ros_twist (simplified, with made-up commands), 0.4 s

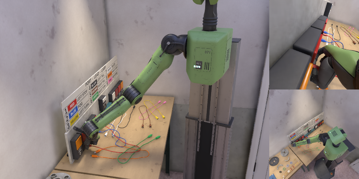R 359 -561 37, 17 -29 -94, -96 -27 -9, 0, tips 16 36 104, 24 58 109, 6 45 63, -10 43 56. Base. Camera 1210 292 877, -79 -48 -39, -51 86 -4

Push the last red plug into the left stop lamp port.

twist: {linear: {x: -0.013, y: 0.023, z: 0.037}, angular: {x: -0.03, y: 0.06, z: 0.02}}
gripper: {position: 0.010}
thumb: {thumb_x: -0.001, thumb_y: -0.025, thumb_z: 0.004}
index: {index_x: -0.002, index_y: 0.026, index_z: 0.000}
middle: {middle_x: 0.000, middle_y: -0.002, middle_z: 0.007}
ring: {ring_x: 0.000, ring_y: -0.002, ring_z: 0.005}
cmd_vel: {linear: {x: 0.000, y: 0.000}, angular: {z: 0.000}}
